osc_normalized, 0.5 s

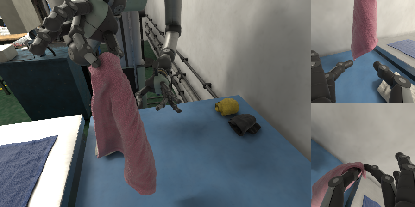R 643 -40 1274, 92 7 -38, 32 -69 65, 0, tips 0 -10 146, 23 78 145, 0 7 148, -23 78 145. L 482 60 1035, 89 -41 -18, -43 -90 -9, 45, tips 0 33 145, 23 -99 133, 0 -30 147, -23 -98 133. Base. Camera 904 4 1378, -77 14 -62, 19 98 -2

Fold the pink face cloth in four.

[0.000, 0.000, 0.000, 0.000, 0.000, 0.000, 1.00, 0.000, 0.000, 0.000, 0.000, 0.000, 0.000, 0.000, 0.000, 0.000, 0.000, 0.000, 0.000, 0.005, 0.005, -0.004, 0.000, 0.000, 0.000, 0.28, 0.000, 0.000, 0.000, 0.000, 0.000, 0.000, 0.000, 0.000, 0.000, 0.000, 0.000, 0.000, 0.000, 0.000, 0.000]
